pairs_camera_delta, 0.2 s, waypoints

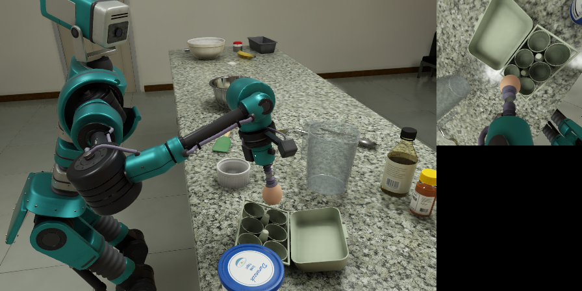R 106 77 683, 29 88 37, -73 45 -51, 0. Camera 496, -2 -89 -46

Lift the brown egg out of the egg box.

position x=-9 y=-22 z=+15 rotation rx=+0.0 ry=-0.7 rz=-0.3
